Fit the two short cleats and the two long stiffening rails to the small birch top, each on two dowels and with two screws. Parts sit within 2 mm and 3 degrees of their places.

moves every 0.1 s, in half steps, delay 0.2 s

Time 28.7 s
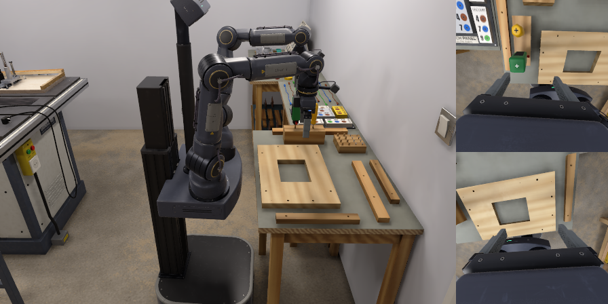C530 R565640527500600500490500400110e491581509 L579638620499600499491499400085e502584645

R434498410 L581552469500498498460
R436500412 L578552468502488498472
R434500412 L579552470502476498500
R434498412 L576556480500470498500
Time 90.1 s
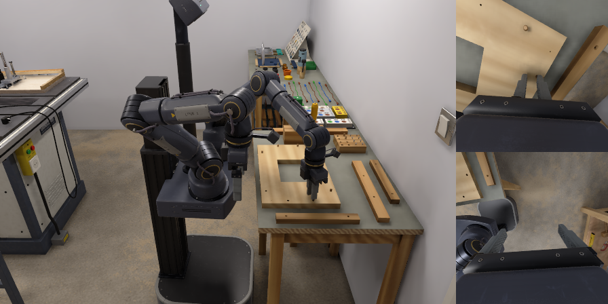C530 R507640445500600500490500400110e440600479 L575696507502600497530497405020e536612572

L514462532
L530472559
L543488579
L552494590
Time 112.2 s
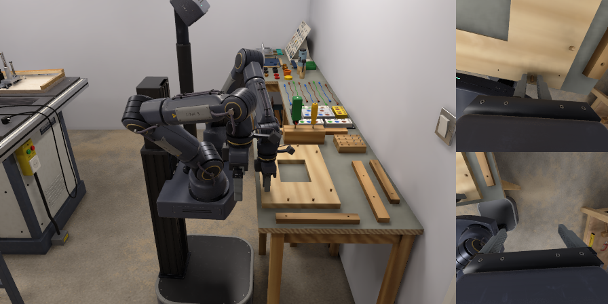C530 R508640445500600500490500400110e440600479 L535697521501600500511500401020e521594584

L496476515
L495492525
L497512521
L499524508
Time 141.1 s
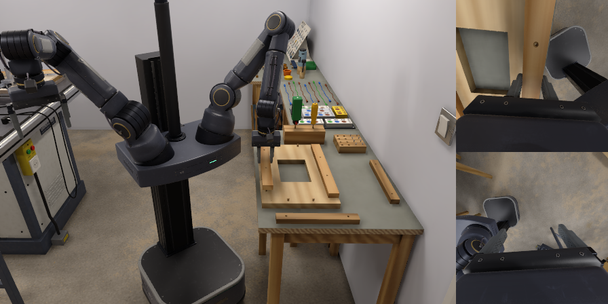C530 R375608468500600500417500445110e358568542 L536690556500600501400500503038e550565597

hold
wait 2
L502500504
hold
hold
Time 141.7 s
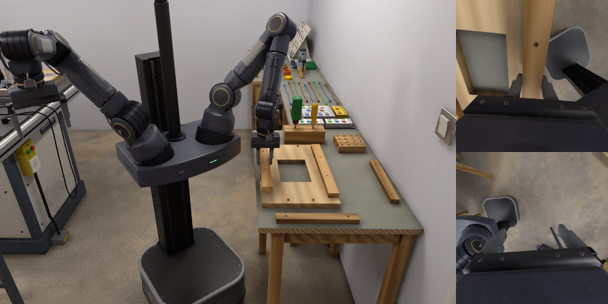C530 R375608468500600500416500445110e358568542 L536690556500600500400500503038e552566595

hold
L499508504
L497518506
L499520504
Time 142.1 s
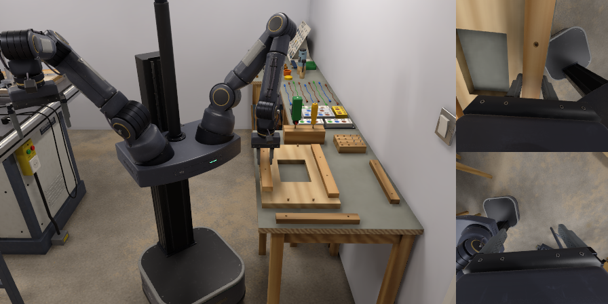C530 R375608468500600500417500445110e358568542 L536691556500600500400500503038e552566595

L498514502
L498512502
L498512502
L500514500
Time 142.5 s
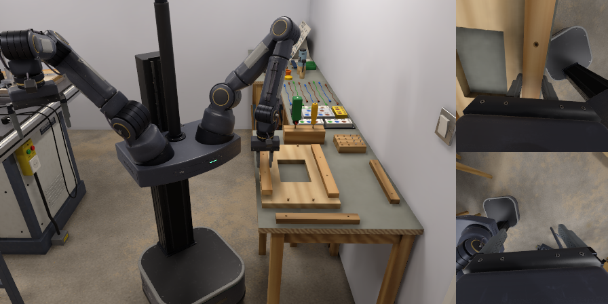C530 R375608468500600500417500445110e358568542 L536695557500600501400500503038e555569592

L500516500
L498514500
hold
hold
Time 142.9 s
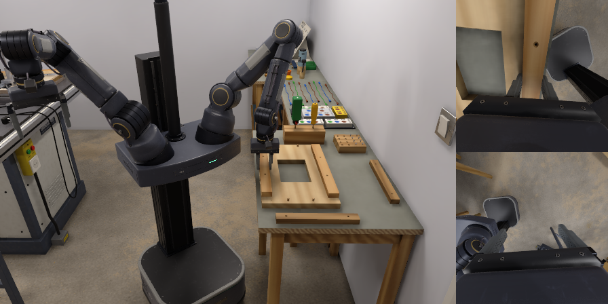C530 R375608469500600500417500445110e358568542 L536697557500600500400500503038e557571590

L500510502498500500510
L500510502498500500508
hold
hold
L500504500
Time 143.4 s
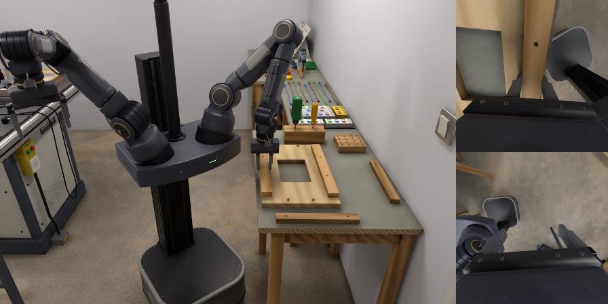C530 R375608469500600500416500445110e358568542 L536697557500600500400500503038e557571590

L500498500500500500500
L500494500
L500472502
L504452501
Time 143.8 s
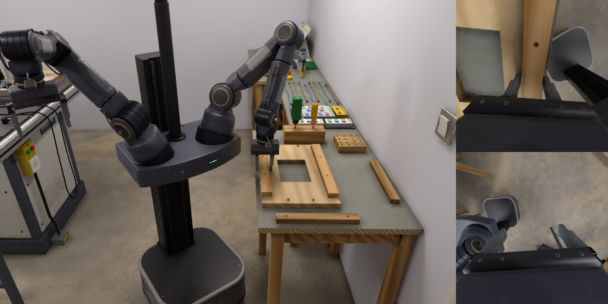C530 R375608468500600500416500445110e358568542 L536698557500600500400500503046e558572589

L525462503
L545488502
L536514501
L514532502
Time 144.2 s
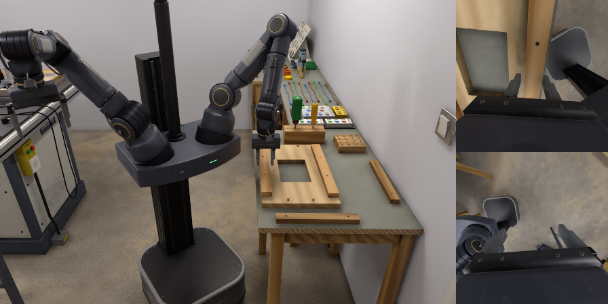C530 R374608469500600500417500445110e358568542 L538691557500600500400500503046e552566595

L502532500
L502534502
L502532502
L502500500500500500500
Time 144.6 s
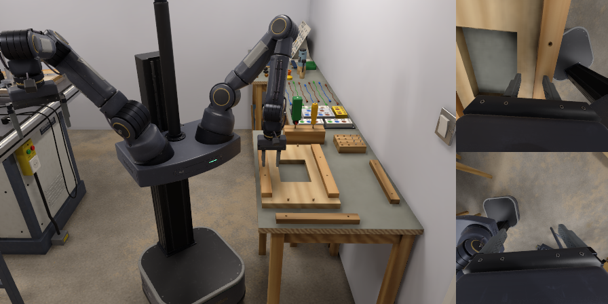C530 R374608469500600500417500445110e358567542 L542694557499600500400499503045e555568595

hold
hold
hold
hold
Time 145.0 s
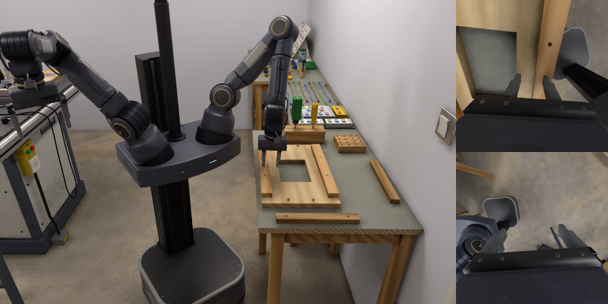C530 R375608469500600500417500445110e358568542 L542694557496600500400496502046e554568596

L502484500
L502470498500498498500
L508470481500490498500
L515482460500482500500
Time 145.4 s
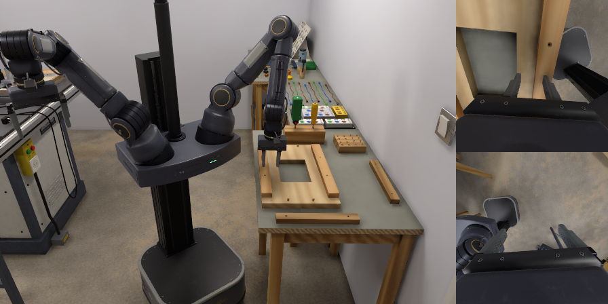C530 R375608468500600500416500445110e358568542 L542693557498600500400498503046e553567596

L519492447500472500500
L521496443500464500500
L521500443500462498500
L521500445500464498500
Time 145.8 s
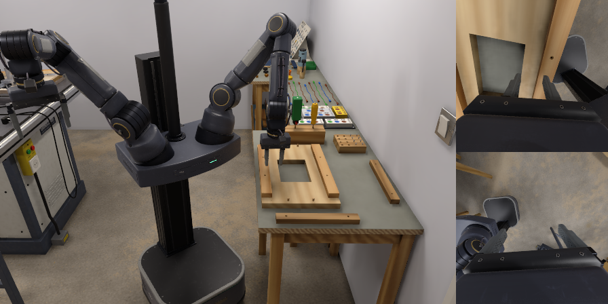C530 R375608469500600500416500445110e358568542 L545688549498600500401498490046e552566594

L521500445498462500500e520518467
L521500445498462500500e518518467
L521500445500462498500e513518464
L521500443500462498500
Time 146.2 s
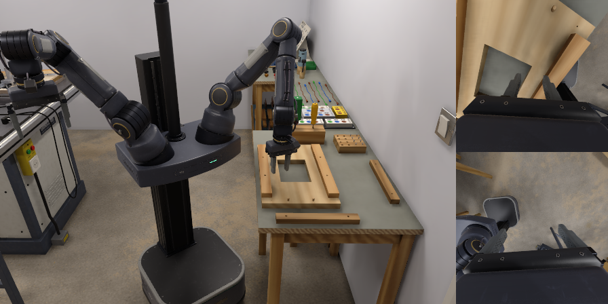C530 R375608468500600500417500445110e358567542 L549688538499600500406499466046e556570587

L521500443500462500500
L521500445500462500500
L521500445500462498500
L519500445498462498500
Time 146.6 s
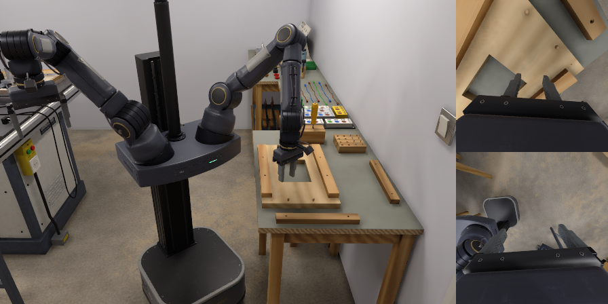C530 R375608468500600500417500445110e358567543 L554689524499600500422499438046e559574579

L521500443498462498500
L521500447500464498500
L521500445500462500500
L521500445498462500500
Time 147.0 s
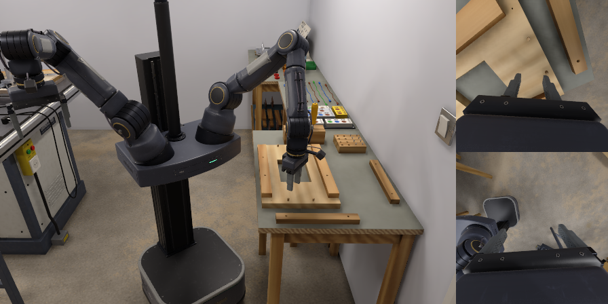C530 R375608468500600500417500445110e358567543 L558689513500600499440499420046e559577570

L519500445498462498500
L519500447500464498500e499526462
L521500447500464500500
L521500447500464500500
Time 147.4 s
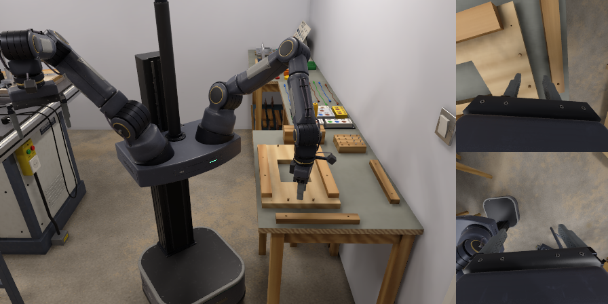C530 R375608468500600500417500445110e358567543 L564689499501600499469500405046e559582561

L518500451500472498500
L513500462498484498500
L507498479498492498500
L503498496
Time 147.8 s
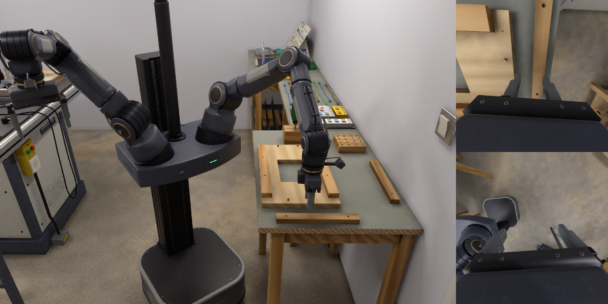C530 R375608468500600500417500445110e358568543 L568689488501600500493500400046e558587552

L500500502500500500500
hold
L500502502
L506516501500500502500
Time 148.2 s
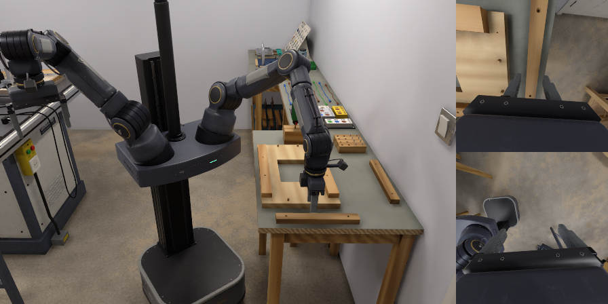C530 R375608468500600500417500445110e358568543 L569689485502600500497500400046e557589550

L510534499
L508548499500500502500
L504554501
L500546502
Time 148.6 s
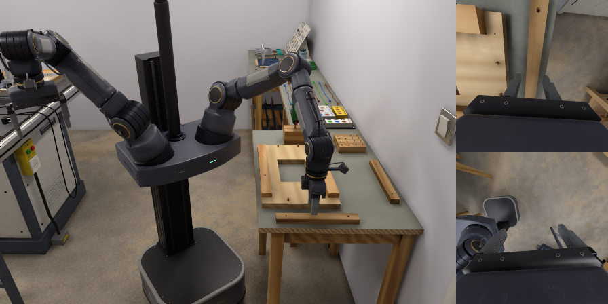C530 R375608468500600500416500445110e358568543 L570693485500600500497500400046e558592549

L498532502
L500514502
hold
hold
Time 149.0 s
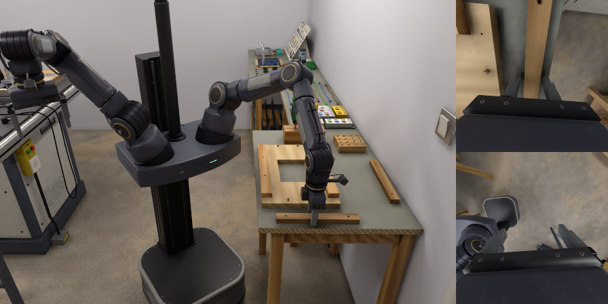C530 R375608468500600500417500445110e358568543 L571703484500600500497500400046e560598546

hold
L498498502498500500460
L498498502498500500460
L500500502500500500460
L500500502
